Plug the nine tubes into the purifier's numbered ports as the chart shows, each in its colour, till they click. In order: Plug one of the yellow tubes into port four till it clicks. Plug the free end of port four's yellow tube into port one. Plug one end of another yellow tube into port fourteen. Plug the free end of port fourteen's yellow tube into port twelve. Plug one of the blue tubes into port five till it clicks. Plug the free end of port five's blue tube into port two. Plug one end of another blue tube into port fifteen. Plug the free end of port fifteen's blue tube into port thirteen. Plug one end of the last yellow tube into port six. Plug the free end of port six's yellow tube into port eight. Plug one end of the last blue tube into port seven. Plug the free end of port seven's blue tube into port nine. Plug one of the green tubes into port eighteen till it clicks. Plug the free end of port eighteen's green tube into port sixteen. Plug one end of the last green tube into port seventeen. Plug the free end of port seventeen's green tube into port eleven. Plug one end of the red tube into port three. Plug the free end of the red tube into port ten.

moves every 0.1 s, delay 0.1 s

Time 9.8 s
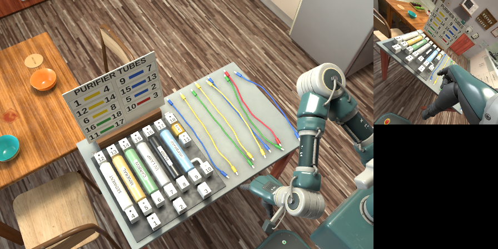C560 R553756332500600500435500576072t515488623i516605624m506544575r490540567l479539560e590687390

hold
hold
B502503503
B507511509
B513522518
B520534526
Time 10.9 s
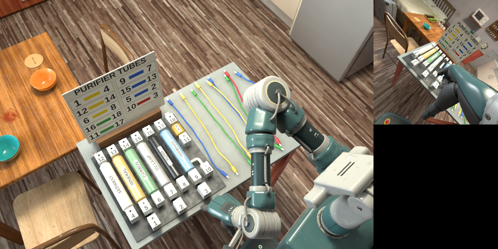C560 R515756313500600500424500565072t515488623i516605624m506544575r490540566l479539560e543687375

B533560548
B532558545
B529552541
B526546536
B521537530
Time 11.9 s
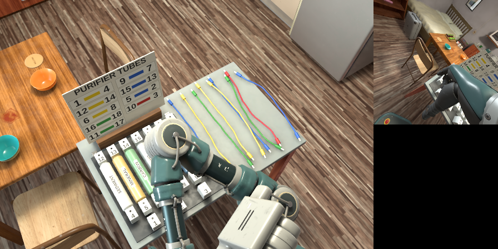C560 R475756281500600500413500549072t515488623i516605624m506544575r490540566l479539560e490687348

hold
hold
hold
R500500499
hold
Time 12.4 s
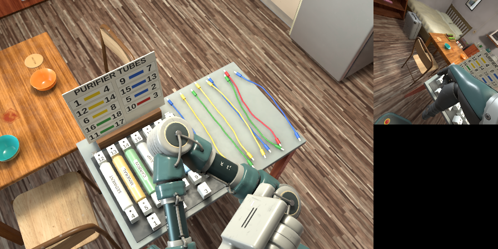C560 R475756281500600500413500549072t515488623i516605624m506544575r490540566l479539560e490687348

hold
R492505506497500501500t500504501i500497501
R481511513493501501500t500509501i500491501
R472518523489501502500t500511501i500489501
R468522529487501503500t500513500i500488500
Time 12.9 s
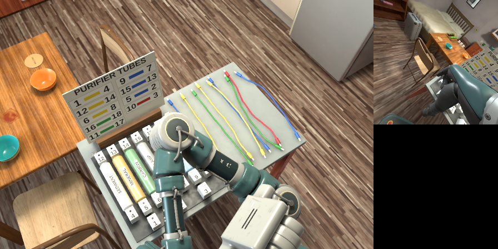C560 R468760286499600491413503549059t515496624i516597625m506544575r490540566l479539560e492693358

R467527534485500504500t500512500i500488500
R467530537484500506500t500513500i500487500e530542556
R470532540483500508500t500514500i500487500e539543556
R474532542483500509500t500513500i500487500
R479532544484500511500t500510500i500488500
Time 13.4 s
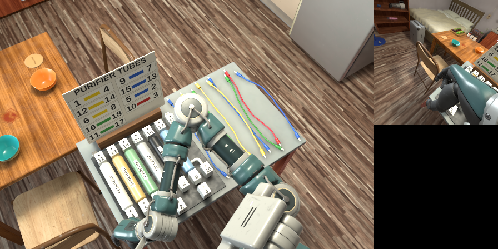C560 R452774304490593464412508547029t515516624i516577625m506544575r490540566l479539560e508713386

R483532547485500513500t500509500i500489500
R489529549487499516500t500508500i500496500
R495525551488498517500t500502500i499496500e570538528
R502520553491497518500t500503500e572529521
R508515554493495519500t500503499i500496499l500500499
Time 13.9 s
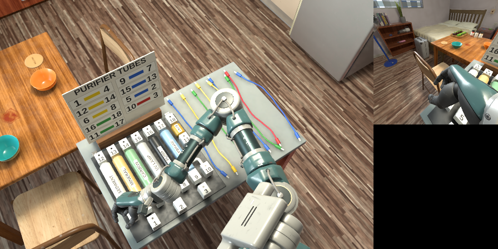C560 R446787328469577444410496544016t515525624i515567625m506544575r490540566l479539560e540733402

R515510554496494519500t501514496i502486496m500500497r500500497l500500498
R522506554498493518500t500501500i500499500m500500499r500500499l500500499
R528502551501491516500t501508498i501492498m500500499r500500499l500500499
R532500548504488514500t499495502i499507502m500500502r500500501l500500501
R536497544506486512500r500500501
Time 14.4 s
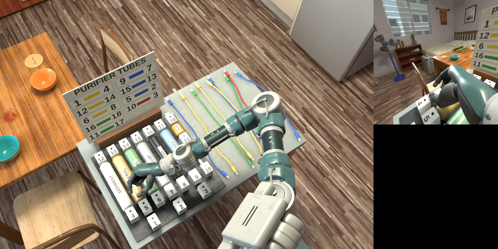C560 R457790355457565438410470531003t516533623i516559624m506544573r490540565l479539559e573740402

R539496542507485509500m500500501
R541494539507484506500
R542492536507483504500
R544492533508482501500
R545492532509482499500
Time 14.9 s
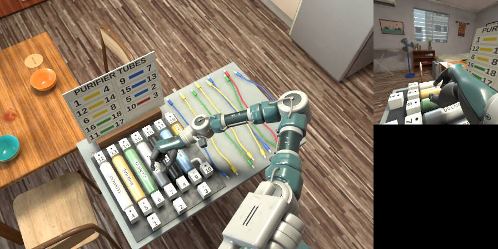C560 R478788375468570436409459501011t515528624i516565625m506544574r490540566l479539559e589733399

R545492530509482497500
R545493529508482495500
R546495527507482493500
R546498527507482492500
R547502525506484492500
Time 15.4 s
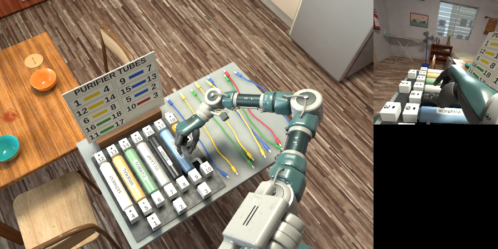C560 R503786391493580441411469468011t515528624i516565625m506544574r490540566l479539559e596729397

R548508522505485491500
R548515518504487491500
R548520515504489491500
R548525511503492491500
R548529507502494492500
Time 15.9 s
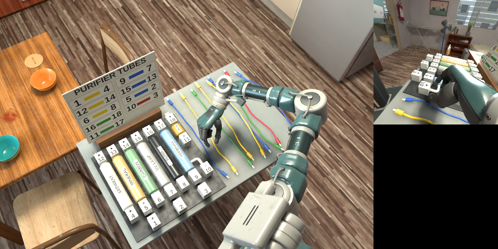C560 R528794401517584448416485448011t515528624i516565625m506544574r490540566l479539559e598727396

R548530504501495492500
R548529501501496493500
R547528499502497493500
R545526497502498493500
R538520496502499494500
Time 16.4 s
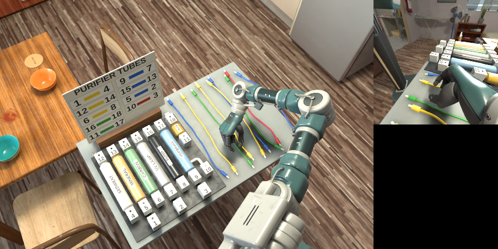C560 R553809402530582451418496443011t515528624i516565625m506544574r490540566l479539559e602726394

R530515496501499496500
R516508497
R506503498
hold
hold
hold
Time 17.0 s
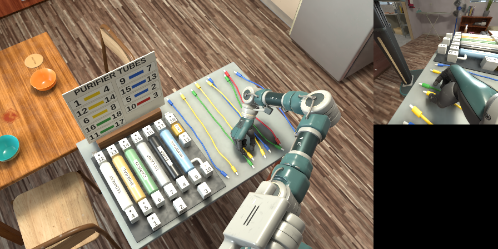C560 R561813402533581452418499443011t515528624i516565625m506544574r490540566l479539559e603725393

hold
hold
R500498498
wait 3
R507505500500501499500
R513510501
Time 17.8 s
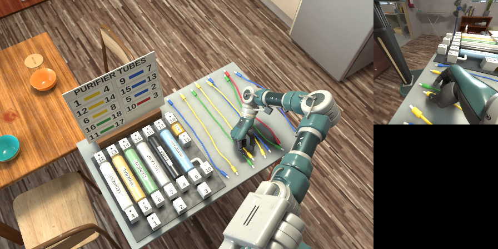C560 R561813402533581452418499443011t515528624i516565625m506544574r490540566l479539559e603725393

R512512501
R505509499
R498505497
R496502496
R494501495
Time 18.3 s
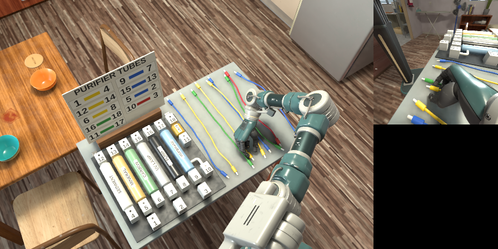C560 R564818402534581451418500443011t515528624i516565625m506544574r490540566l479539559e602726394

R494500495
R497499498
R502499501
R504503501
R503506500
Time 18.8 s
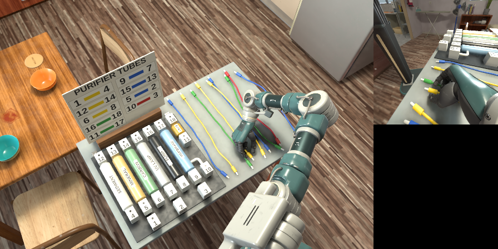C560 R563818401534581451418500443011t515528624i516565625m506544574r490540566l479539559e602726394

R501505499
R501502499
Ri499501500
hold
hold
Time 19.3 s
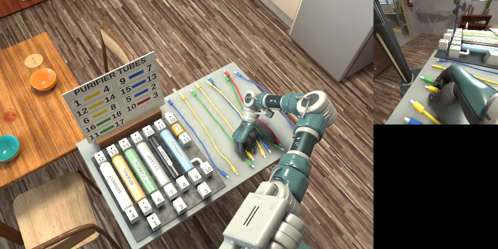C560 R563819401533581451418499443011t515528624i516566625m506544574r490540566l479539559e601727394

Ri498501500
hold
hold
Ri499501501
Rt500505500i500496500
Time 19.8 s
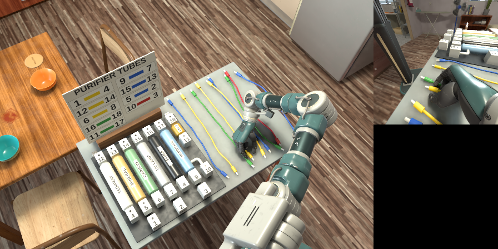C560 R563819401533581451418499443012t515528624i515566625m506544574r490540566l479539559e601727394

hold
Rt500505500i500494500
Rt500502500i500498500
Rt501510497i502490497m500500498r500500499l500500499
Rt501519493i503482493m500500497r500500497l501500497
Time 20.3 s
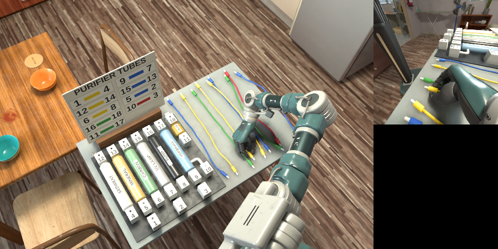C560 R563820402533581451418500443002t516534624i516559625m506544574r490540566l478539559e601727394

Rt501519493i503482493m500500497
Rt501511496i502489496m500500497r500500497
Rt501512496m500500497r500500497l501500498
Rm500500497l501500498
Rm500500497r500500497l500500498
Rm500500497r500500497l500500498
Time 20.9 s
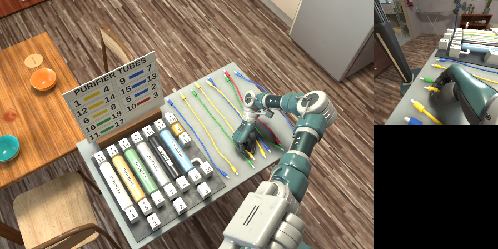C560 R563820402534581451418500443000t516536624i517557624m506544568r490540561l479539555e601727394

hold
Rm500500497r500501498l500501498
R500499498
R501497497t501513496i502488496m500500497r500501498l500501498
R505497492501501500500m500501498r499501499
R511498483r499501499l500501499
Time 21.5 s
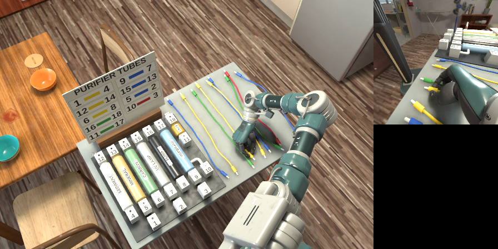C560 R564819401534581451418500443000t516536624i517558625m506544564r490541557l479541552e602726394

R515499475500501500500t501513496i501487495r499501499
R517499473500501500500
R517499473t502511496i501489496r500502499
R517500473500501500500t501509497i501492497
R514500477t501507498i501493498
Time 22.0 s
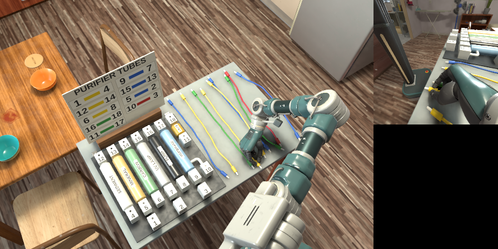C560 R571819389533581451417501445000t515538623i516556624m506545563r490542556l478541551e609719389

R510500483500501500500
R505501490t501506498i501494498
Rt501504499i501496499
Rt500502499i500498499
R500501499t500501500i499500500
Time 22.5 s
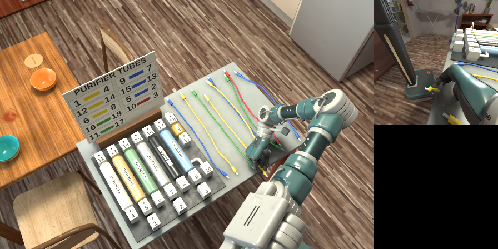C560 R575819384532581451416500446000t516537624i516557625m506545563r490543556l478541551e610716388

R500501499t500499500i500501500
Rt500499500i500501500
Rt500498500i500502500
Rt499497500i499503500
hold
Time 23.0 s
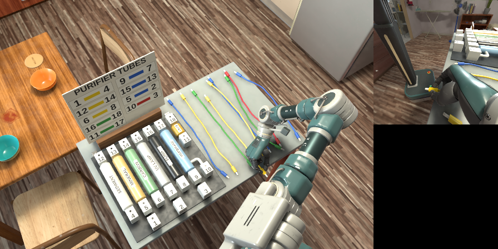C560 R575819384532581451416500446002t516535624i516559625m506545563r490543556l478541551e610716388

hold
R500500499t500499500m500500502r500499502l500499501
R500501499t500498500i500501500m500498504r500498504l500499503
Ri500502500m500499508r500497505
Rm500500505r500499506l501499505
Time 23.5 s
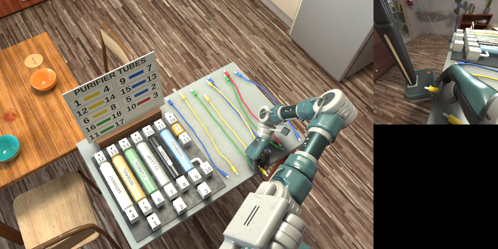C560 R575820384532581451416500446006t515532624i515562625m507544566r490541559l478540553e610717388

Rm500500503
Rm500500502r500500504l500500503
Rt500499501l500500502
Rm500500502r500500502l500500502
Rm500500502
Rt500501500i500499501m500500503r500500501l501499501
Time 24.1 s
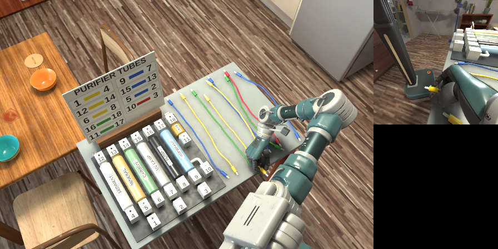C560 R575820384532581451416500446008t515530625i516563625m507543573r490540566l478539559e610717388

R499500499t500505499i500498500
R499500500t501511497i501492498m500500499r500500498l501500499
Rt500505500i500496500m500500501r500499500l500500501
Rt500499500i500500501r500500501l500500501
Rt500506498i501492497m499500500r500500499l500500499
Rt502517494i503482493m500500497r500500497l500500497
